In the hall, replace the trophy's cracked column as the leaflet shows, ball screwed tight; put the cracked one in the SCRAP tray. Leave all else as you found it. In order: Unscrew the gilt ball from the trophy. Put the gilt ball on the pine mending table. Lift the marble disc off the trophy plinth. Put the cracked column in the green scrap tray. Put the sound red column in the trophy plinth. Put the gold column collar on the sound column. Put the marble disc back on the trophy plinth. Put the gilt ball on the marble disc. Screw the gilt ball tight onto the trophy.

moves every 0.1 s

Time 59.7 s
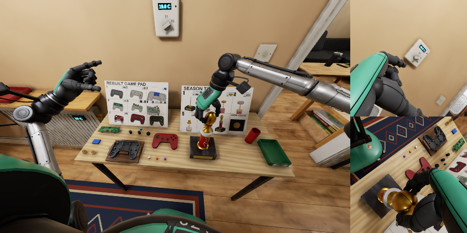C545 R539590340536593511411538475041t516519624i524575626m506574626r490542556l478541551e592539279 L432545345598491520522538410072t515512623i515395624m506457575r490460566l478461560e425606252

R501500496500436501500e487497507
R502500496500436501500e489498506
R503500497500437500500e491496505
R504501498500437500500
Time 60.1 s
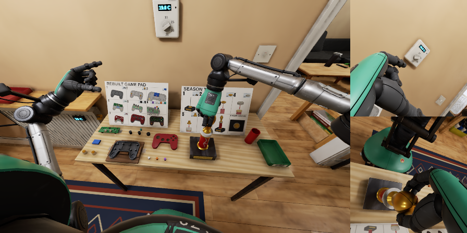C545 R539590339515593535463538415041t515519624i524575626m506575626r490542556l478541551e588538281 L432545345598492520522538410072t515512623i515395624m506457575r490460566l478461560e425606252

R504500499500437500500
R504500500500437500500e499492500
R504501500500441500500e501490499
R503501500500461500500
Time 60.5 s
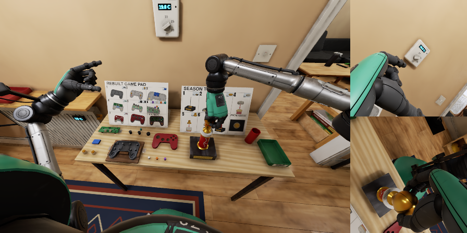C545 R540590339483593534540538417041t515519624i524575626m506574626r490542556l478541551e587536281 L432545345598492520522538410072t515512623i515395624m506457575r490460566l478461560e425606252

hold
R500501500500497499500
hold
hold
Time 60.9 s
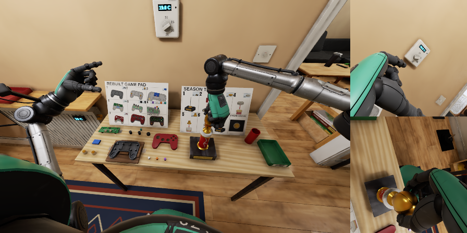C545 R540590339479593531552537423041t515519624i524575626m506574626r490542556l478541551e587536281 L432546345598491520522537410072t515512623i515395624m506457575r490460566l478461560e425606252

hold
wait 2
R500500500500501500500t501513498i499492499r500501500
R500500500500502500500t500506499i500496499m500497499
R500500500500504500500t500499500i500501500m500501500r500499500
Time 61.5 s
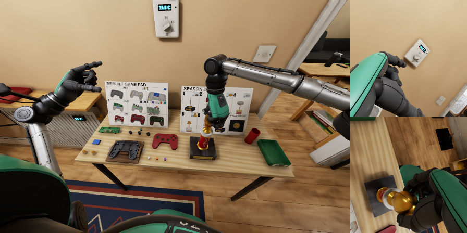C545 R540590339480593531551537422042t514518624i524575626m506575626r490543556l478541551e587536282 L432545345598491520522537410072t515512623i515395624m506457575r490460566l478461560e425606252

R500501499500508500500t500499500r500499500
R498501499500527500500t500498500i500502500m500501500
R496501499500547500500t501498500i500502500m500502500
R495501500500559500500t501497500i500504500m500504500e499503501
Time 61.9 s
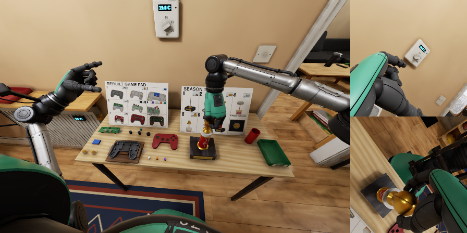C545 R539590339495593537511537408047t514515624i524578626m506577626r490542556l478541551e587538282 L432545345598492520522538410072t515512623i515395624m506457575r490460566l478461560e425606252

R496501501499561499500t501496500i500504500m500505500r500500503l500499503e502501498
R497500502499562499500t500498500r500499503e504501498
R497500502500562499500t500499500r500499507l501498506
R498501503500562500500l501499503
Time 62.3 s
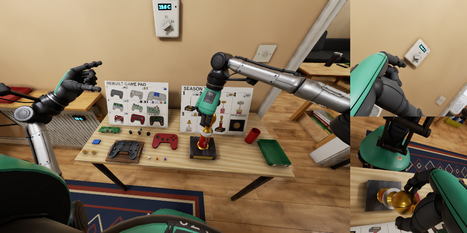C545 R539590340523593530445538425054t515513624i524581626m506581626r490541560l478540554e588539281 L432545345598491520522537410072t515512623i515395624m506457575r490460566l478461560e425606252

R498501504500562500500e512499493
R499501504499562500500m500499500r500500502l500500502e513495492
R500500503499562499500r500500502l501499502e514493492
R501501503500562499500r500500502l501499502
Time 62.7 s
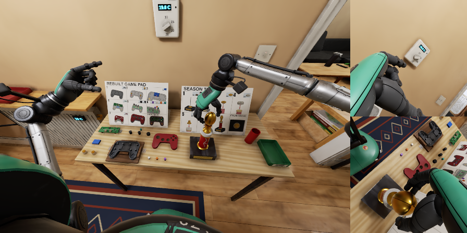C545 R539590340538593498407538503054t515513624i524581626m506581626r490540565l479539558e592538279 L432545345598492520522537410072t515512623i515395624m506457575r490460566l478461560e425606252

R502502503500562499500l500500502
R503501504500562499500r500500501
R504502503499562499500e510489492
R504501502500562499500e508486493
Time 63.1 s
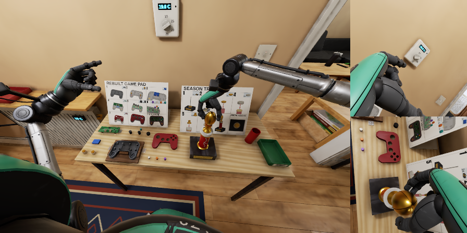C545 R540590341523593470442538572053t515513624i524581626m506581626r490540566l478539560e597536275 L432545345598492520522538410072t515512623i515395624m506457575r490460566l478461560e425606252

R503500501500558499500
R502502500500538500500
R501502500500516500500
R500501500
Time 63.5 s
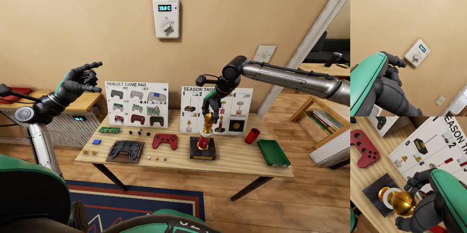C544 R540591341508593463480537590053t515513624i524581626m506581626r490540566l478539560e599534274 L432546345598491520522537410072t515512623i515395624m506457575r490460566l478461560e425606252

hold
hold
hold
hold
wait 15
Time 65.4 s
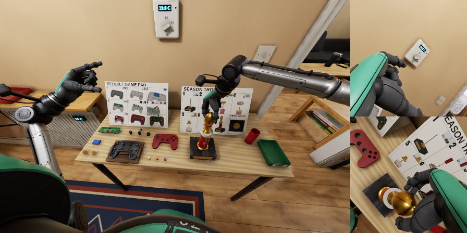C545 R540591341508593463479537590053t515513624i524581626m506581626r490540566l478539560e598534274 L432546345598491520522538410072t515512623i515395624m506457575r490460566l478461560e425606252

R499501500500497500500t500504500i500496500m500495500
R498501500500491500500t500510500i500490500m500490500
R497501499500472500500t500512500i500487500m500487500
R497501499500452501500t500499500i499487500m500489500
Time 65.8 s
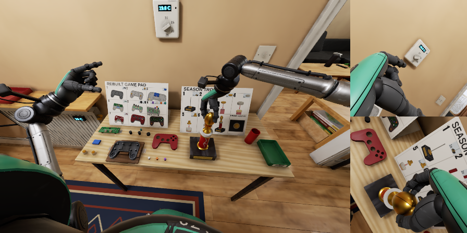C544 R540590341518593467457538582042t515517625i525574626m506573627r490540566l478539560e598535275 L432546345598491520522538410072t515512623i515395624m506457575r490460566l478461560e425606252

R496501498500441501500t500505499i499498499m500498498r500500499e494505505
R497501497501438501500t500512498i499498498m500497497r500500497l501500498e492504506
R499500496501438501500t500518497i499497498m500496497
R499499496501438502500r500500497l501501497
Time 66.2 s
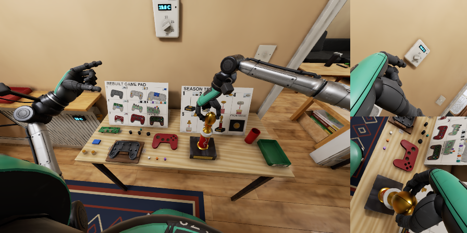C545 R539590340537593491410538522041t516518624i524575625m507574625r490540564l479539558e595537277 L432545345598492520522538410072t515512623i515395624m506457575r490460566l478461560e425606252

R499500496500438502500i499491499m500492498r500500497e487503509
R499500497500438501500l501500497e486500509
R500500497500438500500t498514498r500500497l500500498
R501500497501438501500l500500498
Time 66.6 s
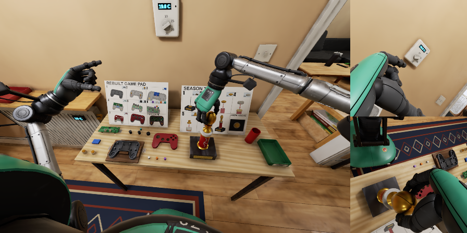C545 R539590340530593522425538446041t517518625i524574626m507574626r490540560l479540555e590538280 L432545345598491520522537410072t515512623i515395624m506457575r490460566l478461560e425606252

R502501497501438501500r500501497l500500498e489497506
R503501498500438501500
R503501499500438500500t497514497r500501498l500501498
R503501500500438500500e496493502
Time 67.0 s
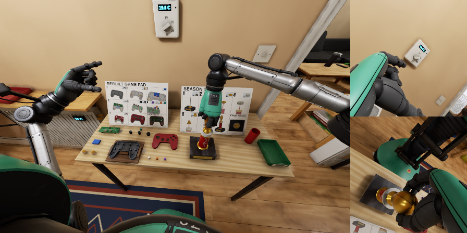C545 R539590339502593537492537408041t516518624i524575626m507574626r490541558l479540552e587539282 L432545345598492520522538410072t515512623i515395624m506457575r490460566l478461560e425606252

R504501501501438500500
R503501501501442500500r500501499l500501499
R502499501500462500500
R500497501500484499500
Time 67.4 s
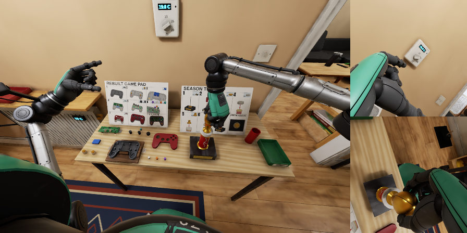C545 R539589339479593531550537422041t514518624i524574626m507574626r490542557l478541551e587536282 L432545345598492520522538410072t515512623i515395624m506457575r490460566l478461560e425606252

R500497501t501514497m499491497r499501499
R499498500501500500500
hold
hold
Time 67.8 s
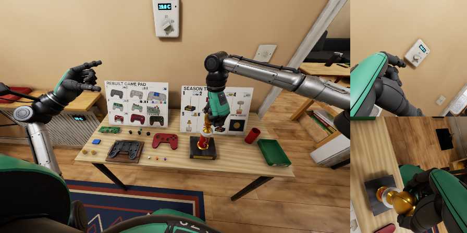C545 R539588339479593531551537423041t514518624i524574626m506574625r490543556l478542551e587536282 L432545345598492520522538410072t515512623i515395624m506457575r490460566l478461560e425606252

hold
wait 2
Rt502515498
hold
hold
